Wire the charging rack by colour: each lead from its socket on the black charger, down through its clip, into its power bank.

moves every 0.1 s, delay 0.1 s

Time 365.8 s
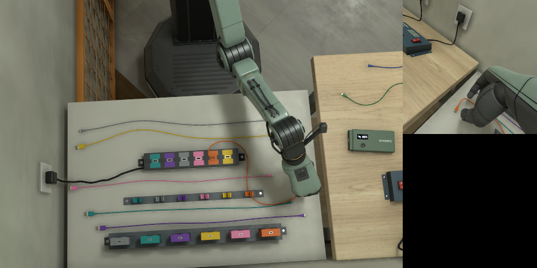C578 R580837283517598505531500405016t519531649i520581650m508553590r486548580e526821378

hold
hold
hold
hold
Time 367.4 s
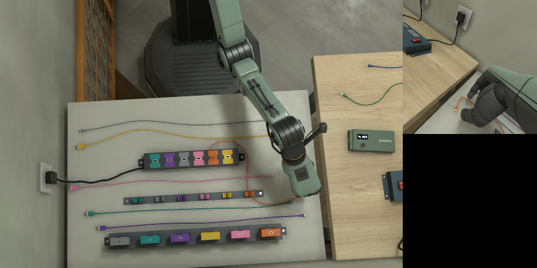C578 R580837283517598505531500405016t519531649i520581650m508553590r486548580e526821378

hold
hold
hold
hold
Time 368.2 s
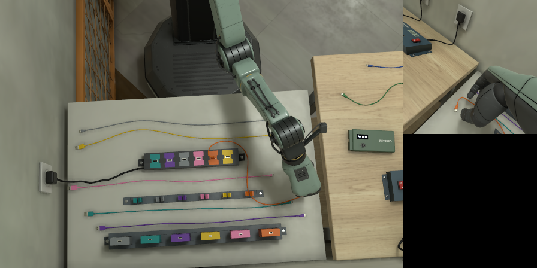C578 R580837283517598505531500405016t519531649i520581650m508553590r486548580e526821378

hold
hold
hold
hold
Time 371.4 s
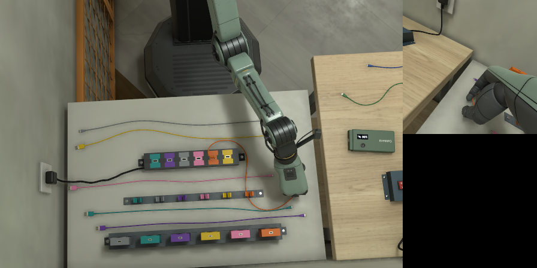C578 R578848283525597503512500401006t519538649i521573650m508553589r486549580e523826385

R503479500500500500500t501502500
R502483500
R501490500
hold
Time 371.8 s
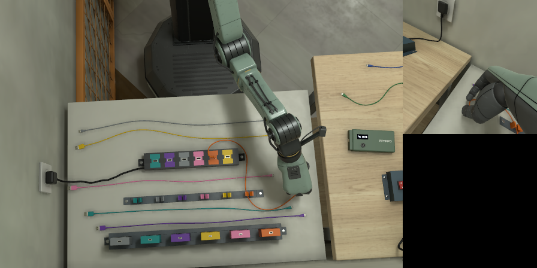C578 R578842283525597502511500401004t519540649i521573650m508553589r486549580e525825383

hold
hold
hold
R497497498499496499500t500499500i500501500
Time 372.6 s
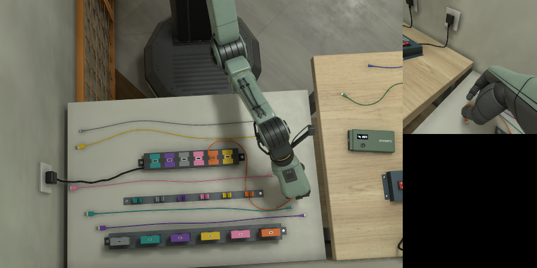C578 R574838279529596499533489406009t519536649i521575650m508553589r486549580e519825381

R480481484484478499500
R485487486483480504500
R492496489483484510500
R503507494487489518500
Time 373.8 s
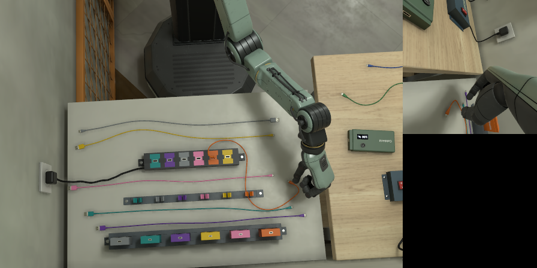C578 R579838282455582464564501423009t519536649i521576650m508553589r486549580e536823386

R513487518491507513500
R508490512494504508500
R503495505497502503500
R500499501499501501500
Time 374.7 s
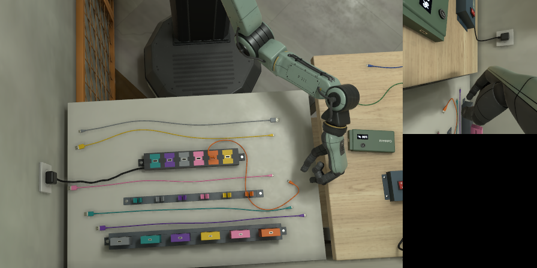C578 R582833287442571460558501418009t519536649i521576650m508553589r486549580e541822390

R500483500e500483500
R500478500e500480500
R500474500e501478499
R500475500e501478499
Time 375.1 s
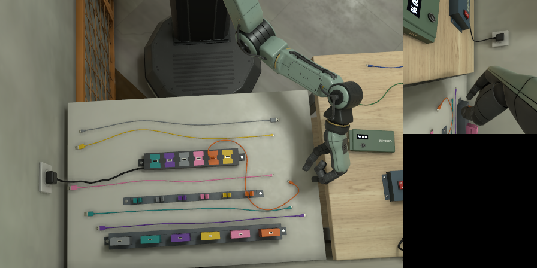C578 R582824287442571460558501418009t519536649i521576650m508553589r486549580e542814390

R500479500e500479500
R500479500e500479500
R500478500e500479500
R500479500e500479500
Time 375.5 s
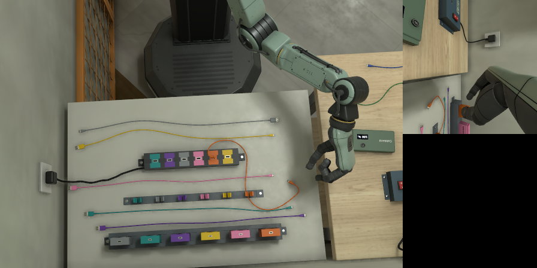C578 R582813287442571460558501418009t519536649i521576650m508553589r486549580e542804390

R500480500e500480500
R500481500e500481500
R500481500e500481500
R500481500e499481501
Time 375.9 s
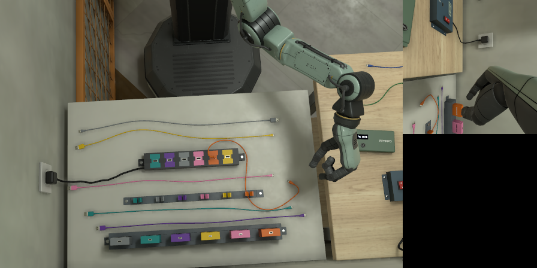C578 R582804287442571460558501418009t519536649i521576650m508553589r486549580e542795390

R500480500e500480500
R499481500e500480500
R499482500e499480501
R500485500e498481502
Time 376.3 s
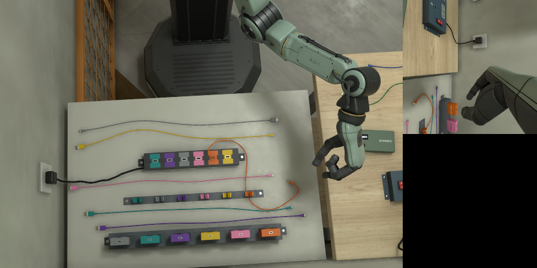C578 R582795287442571460558501418009t519536649i521576650m508553589r486549580e542786390

R500490500e499486501
hold
hold
hold
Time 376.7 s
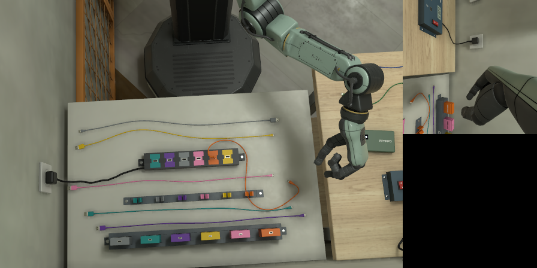C578 R582793287442571460557501418009t519536649i521576650m508553589r486549580e541783390

hold
hold
B501500500
B508500500
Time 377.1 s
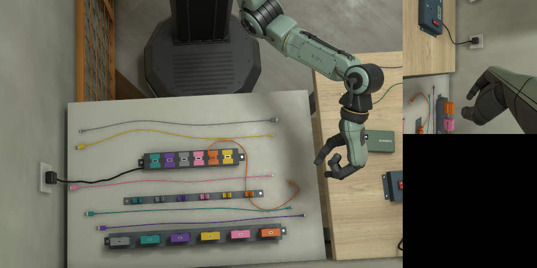C578 R582793287442571460558501418009t519536649i521576650m508553589r486549580e541783390

B520500500
B532500499
B542500498
B549500498
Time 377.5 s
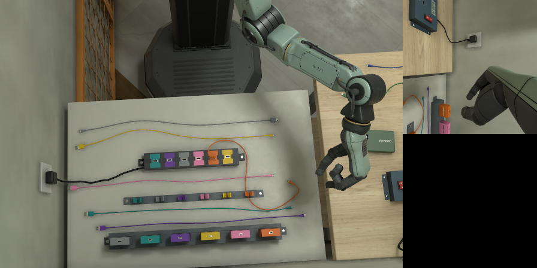C578 R583793271442571460557501418009t519536649i521576650m508553589r486549580e542783377

B552500499
R500499501 B552500499
B548500498
B541500498
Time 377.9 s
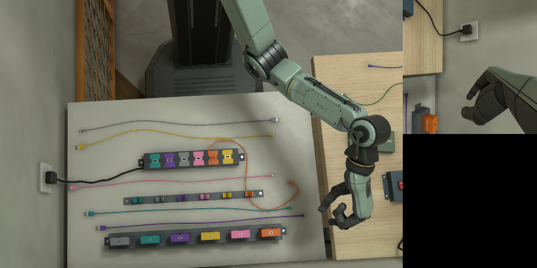C578 R583793251442571461557501418009t519536649i521576650m508553589r486549580e543783354

B531500499
B518500500
hold
hold
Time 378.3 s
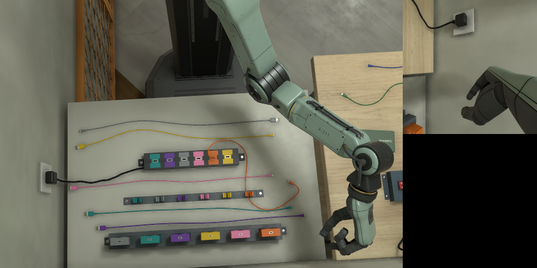C578 R584793242442571461557501418009t519536649i521576650m508553589r486549580e544783345

hold
hold
hold
hold
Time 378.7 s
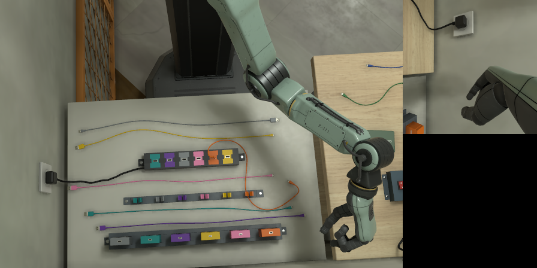C578 R584793242442571461557501418009t519536649i521576650m508553589r486549580e544783346

hold
hold
R503495506498501501500
R506491509496502503500
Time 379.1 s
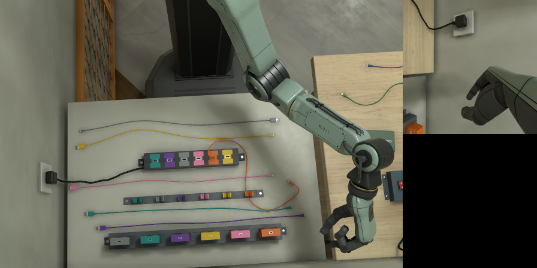C578 R584792243441571460556500417009t519536649i521576650m508553589r486549580e544783346

R509487514493503505500
R512484519492503506500
R510485518493503505500
R507488512494503504500
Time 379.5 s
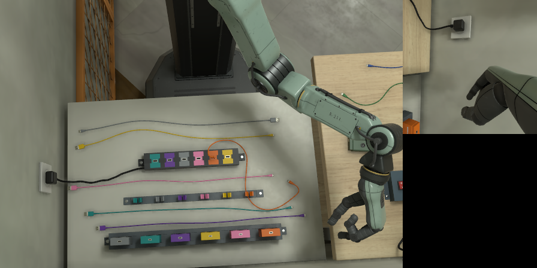C578 R589785251434561455553495415009t519536649i521576650m508553589r486549580e548783350

R503494505
hold
hold
hold
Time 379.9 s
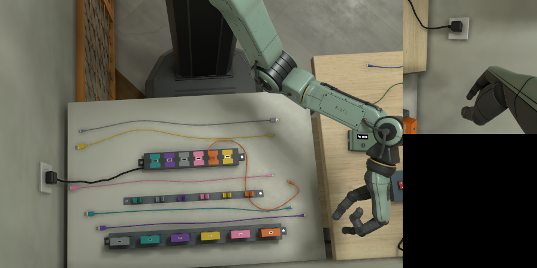C578 R589784251433559455552494415009t519536649i521576650m508553589r486549580e549783351

Ri499501500
Rt500495501i499508502
Rt500481503i498524503
Rt500464502i499537501
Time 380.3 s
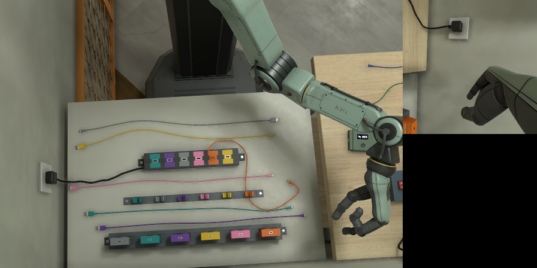C578 R589784251433559455552494415020t519530650i520585652m508553589r486549580e549783351

Rt501460499i500539497
Rt500469496i500527496
Rt500484496
Ri500504499
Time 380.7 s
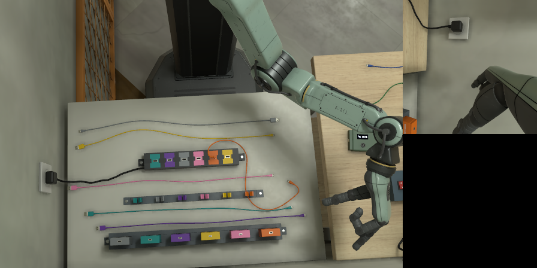C578 R589784251433559455552494415080t519489648i520623649m508553589r486549580e549783351

hold
hold
R500499501t500502501i500496501
R502496506498500501500t500508501i500491501
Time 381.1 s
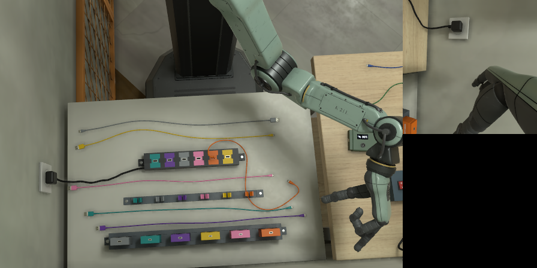C578 R589784251433559455552494415082t519487647i520624649m508553589r486549580e549783351

R503492512497501503500t500512501i500489501
R504492518498500505500t500512501i500489501
R503496520502497506500i500490500
R498507513508493506500t500505499i500489500
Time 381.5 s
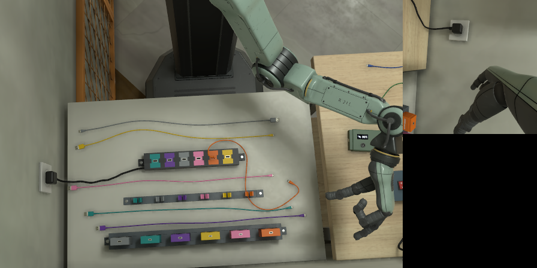C578 R591781259430554453555499417059t519502650i520608650m508553589r486549580e549784355

R494518503514490505500t500503498i500489495
R492526495518488504500t500506499i500489489
R492529491519486502500t500508500i501490485
R492528490519485500500t500508496i502491485
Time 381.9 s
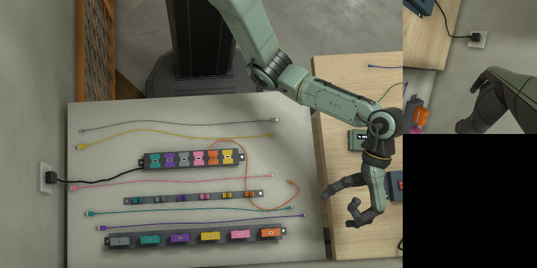C578 R588791258435561455568520429047t519507649i520594639m508553589r486549580e545785352

R493527491518484498500t501510489i502491491
R493525492517483497500t502511483i502491496
R493524494516483496500t502510484i501490500
R494522495516482495500t502509490i501495500
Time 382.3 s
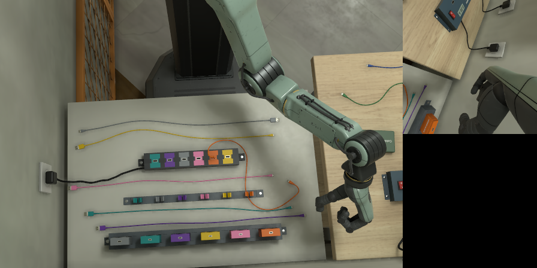C578 R585804254448574457583533456027t522521633i523582631m508553589r486549580e539786347

R494521496515481494500t501510496i501495500
R493520497514481493500t500509499i500497500
R493520498514482493500i500497500
R493520500513482492500t500502500
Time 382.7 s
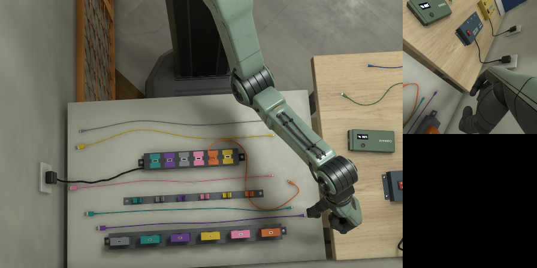C578 R583814253470588464595530493013t522532629i523577631m508553589r486549580e533785341

R492521503513482492500t500502500
R491522506514482492500t500503500
R491524509515482493500t500500499i500499499
R489527513516483495500t501503498i501496498m500500499r500500498
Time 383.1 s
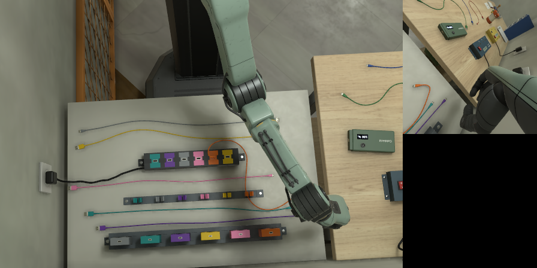C578 R581824256487596475596519522011t522534629i523577631m508553589r486549580e528783335

R488530518517484497500t500502500i500499500m500500501r500499500
R488530523518485499500t500503499i500497499m500500499r500500499
R487530527519486501500t500501501i500502501m500500501r500500501
R487528529519488504500
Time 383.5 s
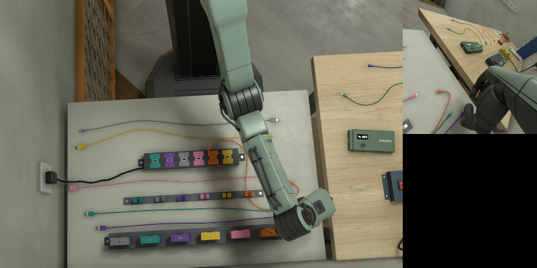C578 R575839269492600504587505550008t522537628i524575630m508552589r486549579e526779329

R487526530517489505500
R490523524513491504500
R492521517509494503500
R496515509505497502500
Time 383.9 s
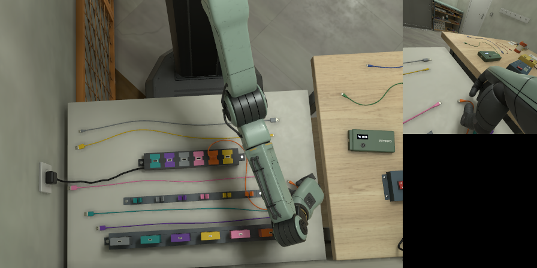C578 R570849279485597520580500560009t523537629i524576630m508553590r486549580e529775324

R499511503
R500505500
hold
hold
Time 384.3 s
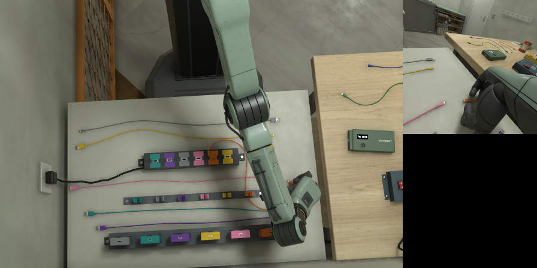C578 R570851280484597521580500560009t523537629i524576630m508553590r486549580e529774323

R501501501499496500500
R503504503499492499500
R505506505499487499500
R506508506499485499500
